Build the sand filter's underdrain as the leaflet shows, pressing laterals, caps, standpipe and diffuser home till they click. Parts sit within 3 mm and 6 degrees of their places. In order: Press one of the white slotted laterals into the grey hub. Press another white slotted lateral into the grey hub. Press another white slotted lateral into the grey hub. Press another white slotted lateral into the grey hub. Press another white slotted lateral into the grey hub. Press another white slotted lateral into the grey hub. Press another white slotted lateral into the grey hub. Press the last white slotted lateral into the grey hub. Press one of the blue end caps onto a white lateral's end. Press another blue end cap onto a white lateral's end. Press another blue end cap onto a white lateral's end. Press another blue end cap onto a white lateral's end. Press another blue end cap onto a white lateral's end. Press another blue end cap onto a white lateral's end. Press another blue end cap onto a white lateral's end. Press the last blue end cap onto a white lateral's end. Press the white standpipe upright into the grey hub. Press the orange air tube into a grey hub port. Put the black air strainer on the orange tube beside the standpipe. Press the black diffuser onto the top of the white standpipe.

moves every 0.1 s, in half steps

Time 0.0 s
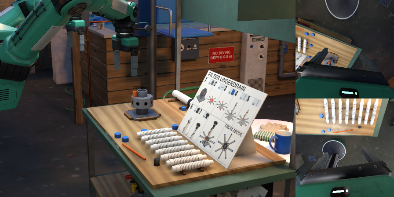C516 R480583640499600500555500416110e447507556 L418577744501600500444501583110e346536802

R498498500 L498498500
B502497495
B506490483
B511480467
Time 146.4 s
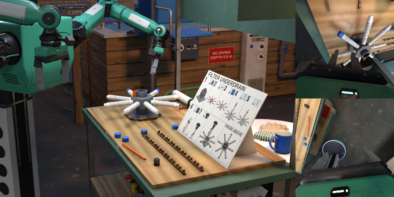C516 R423583595500600501452500412110e333507584 L507619802482593469508470405040e441540865

L574478462517556443500
L588486460511552441500
L592498458503552444500
L592514456497554446500
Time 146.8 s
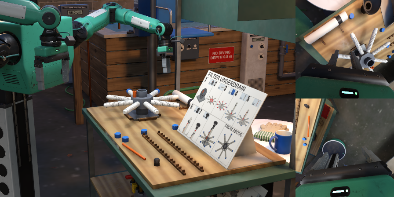C516 R423583595500600501452500412110e333508584 L527617793512597477459483410040e448548865

L590532456492558450500
L584546456486562457500
L576564456482564465500
L568578461481566473500
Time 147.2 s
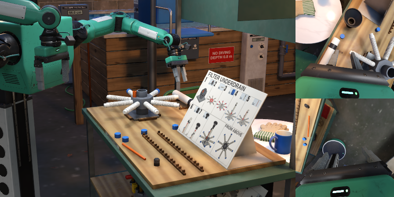C516 R423583595500600501452500412110e333508584 L544628783524588458420494441040e457560862

L560590463481566479500
L552592467481564483500
L543582472481554489500
L533564478486544493500
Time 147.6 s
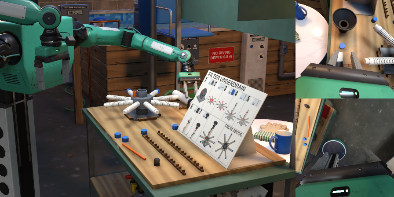C516 R424583595500600501452500412110e333508584 L556647777510579439402498481040e468580854

L519540485492530494500
L510522492494518496500
L502510496
hold
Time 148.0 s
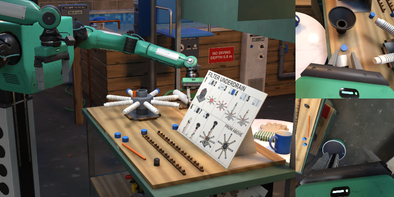C516 R423583595500600501452500412110e333508584 L558651775504576436400500493041e473589848

hold
hold
L498504494
L499512488
L503520480
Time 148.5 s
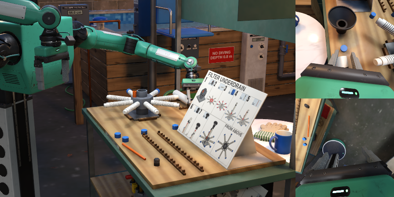C516 R423583595500600501452500412110e333508584 L558653774504576436400499493040e473590847

L505526472
L503530470
L501530472
L499522478
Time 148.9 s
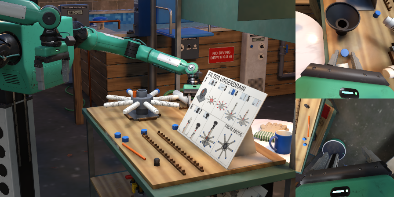C516 R423583595500600501452500412110e333508584 L560659768504576436400499493040e476595843

L497512486
L498506494
hold
L496504494498500500460
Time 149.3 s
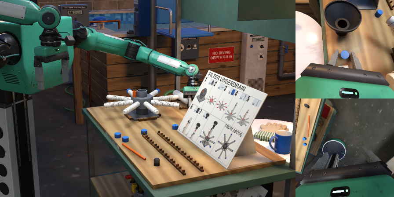C516 R423583595500600501452500412110e333508584 L560660767504577436400500493040e476596842

L496504494
hold
hold
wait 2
L496494496
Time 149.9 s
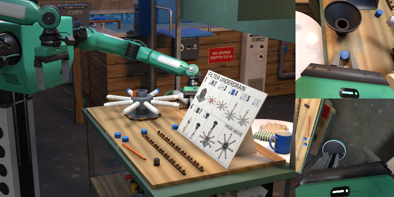C516 R423583595500600501452500412110e333508584 L560660767504577436400500493026e476596842

L496482496
L498458498500500500500
L498438500504500504500
L496424502515496513500
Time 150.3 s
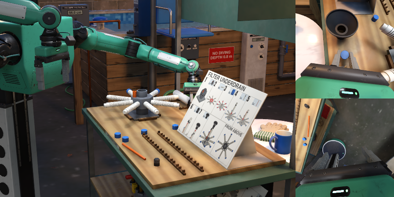C516 R423583595500600501452500412110e333508584 L560653766503577437400498493026e476593843

L492420502523492525500
L490422502528486537500
L486428505532480544500
L480446509532472546500
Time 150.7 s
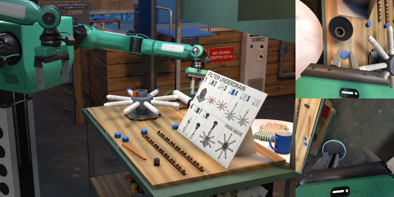C516 R423583595500600501452500412110e333508584 L558637767488587452405476480026e483588838

L477466513532464546500e531484468
L471486519530458547500
L469498520526454549500
L469510520522450549500
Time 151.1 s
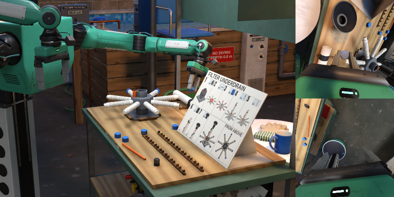C516 R423583595500600501452500412110e333508584 L552633771469588465429454447026e487586834

L471516521520450551500
L475522523519450553500
L477524521515448555500
L479526521511448554500
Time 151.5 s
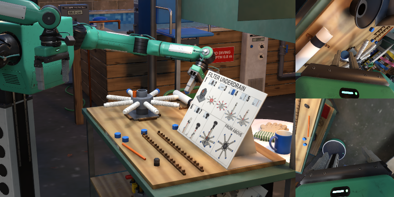C516 R423583595500600501452500412110e333508584 L547638775449576460477443421026e488589831

L481528521508452552500
L485526517504458544500
L491520512502466534500
L494514508501478524500
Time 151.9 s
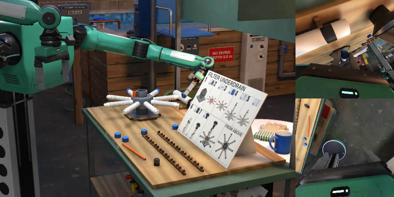C516 R423583595500600501452500412110e333508584 L545644779442560445522446419026e487593830

L494508504501486514500
L496502502500492508500
L496498502500496504500
L494498500
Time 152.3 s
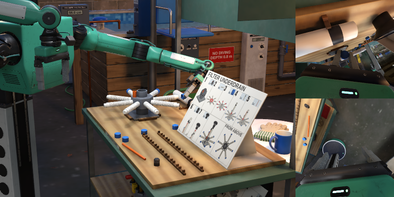C516 R423583595500600501452500412110e333508584 L544645780441555441532448421026e487595830

L492498498
hold
L496498498
hold
hold
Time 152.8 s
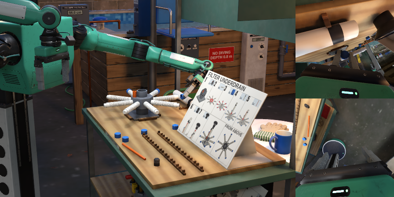C516 R423583595500600501452500412110e333508584 L544646780441555441532449420026e487595831

L492496496
L486496493
L484496493
L484496493
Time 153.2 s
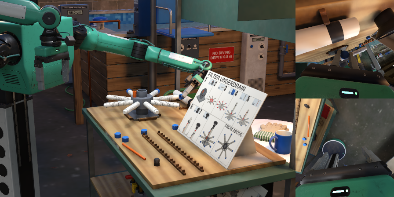C516 R423583595500600501452500412110e333508584 L542645779441555441532449420026e486594833

L484496493
L484496493
L484498495
L484498493
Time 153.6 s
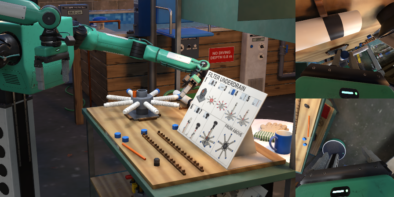C516 R423583595500600501452500412110e333508584 L539645777441555441532449420026e484594835

L482498493
L478500491
L477502489
L473504485
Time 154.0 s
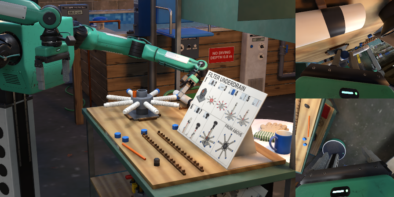C516 R424583596499600501452500412110e333508584 L537645776442555440532448421026e482593838

L471506483
L471506483500502502500
L481502489
L494498496
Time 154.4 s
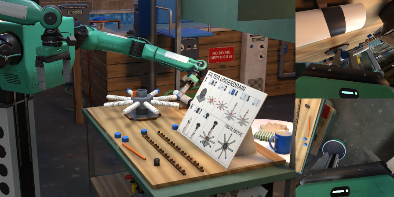C516 R424583596499600500452500412110e333508584 L536645776442555440533448421026e481592839

L500498500
L504498502
hold
hold
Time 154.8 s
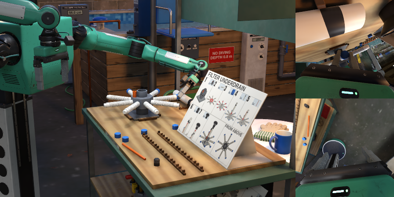C516 R423583595500600501452500412110e333508584 L536645776441555441532449421026e482593837

hold
hold
L494500496
L486500493
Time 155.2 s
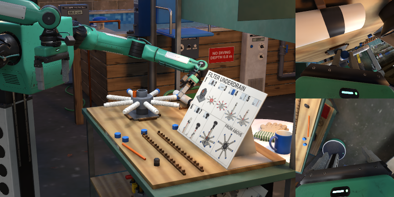C516 R424583595499600501452500412110e333508584 L537645776442555440532448421026e482593837

L475504487
L469506483
L467506482
hold
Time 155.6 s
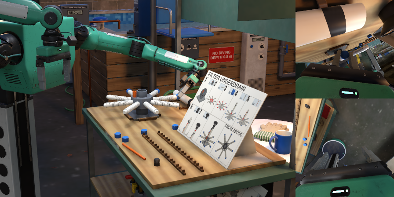C516 R424583596499600500452500412110e333508584 L536645776443556440533448421026e481592839

L481502489
L494498496
L500498498
L504498500
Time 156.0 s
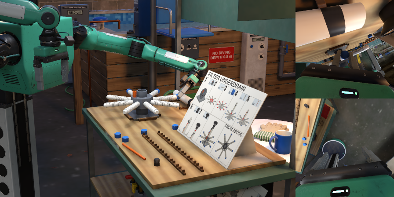C516 R423583595500600501452500412110e332508584 L536645776442555440532449421026e482593837

L504498500
hold
hold
hold
L492500498
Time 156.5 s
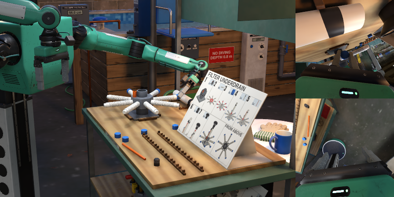C516 R423583595500600501452500412110e333508584 L537645776441555441532449421026e483594836

L484500493
L473504487
L465506482
L463508480
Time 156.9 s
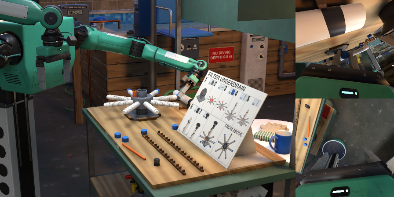C516 R425583596499600500452500412110e333508584 L536645776443555440533448421026e481592839

hold
L479502487
L498498498
L506496502
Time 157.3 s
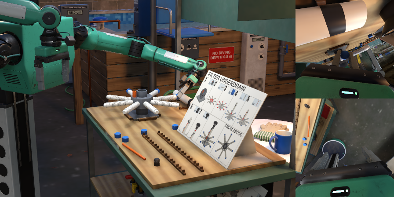C516 R423583595500600501452500412110e332508584 L536645776442556440532448421026e481593838

L508498504
L508498504
hold
hold
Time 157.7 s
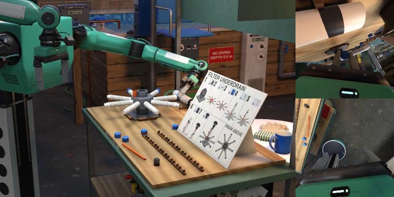C516 R423583595500600501452500412110e333508584 L536645776441555441532449420026e482594836

hold
L500498502
L496498500500500500514
hold
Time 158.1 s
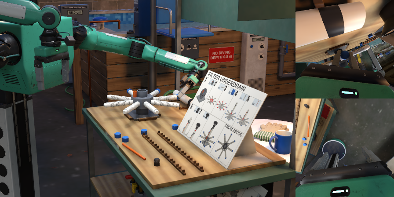C516 R423583595500600501452500412110e333508584 L536645776441555441532449420034e482593837

L496498500
hold
hold
L502492504
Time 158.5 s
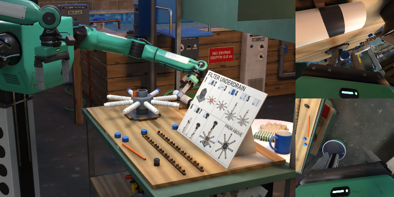C516 R423583595500600501452500412110e333508584 L536645776441555441532449420040e482593837

L511486512
L527476521500498498500
L541466526498498492500
L559464513495500478500
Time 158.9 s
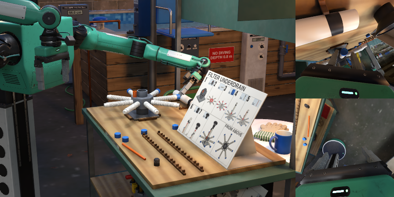C516 R423583595500600501452500412110e333508584 L542641780443556440531447421040e484592835

L578466494494500464500
L599464479492500448500
L613462469491502438500
L616466450493512432500
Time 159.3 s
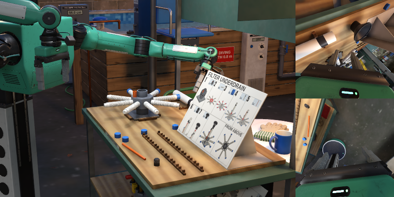C516 R423583595500600501452500412110e333508584 L562634777464568436510435425040e490590828

L609476431495522430500
L596488411497532434500
L581500398501540436500
L565508389501544438500
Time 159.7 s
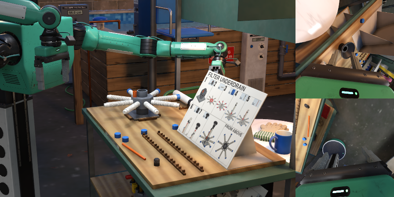C516 R423583595500600500452500412110e333508584 L584631760486578440462439430040e500588811

L553514385497546442500
L542522384495544444500
L534528384491538444500
L523538389485532445500
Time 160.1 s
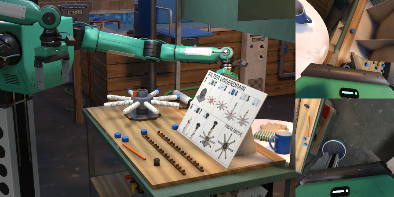C516 R423583595500600501452500412110e333508584 L593635738497580440425459448040e504590795

L513546393481526445500
L501552400477518447500
L492554408476512453500
L484550427476506463500
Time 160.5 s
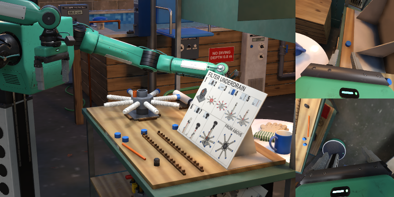C516 R423583595500600501452500412110e333508584 L595646713517566427406488467040e501603792

L483542445479500471500
L484530465483498481500
L489518481489498488500
L494508492494498494500
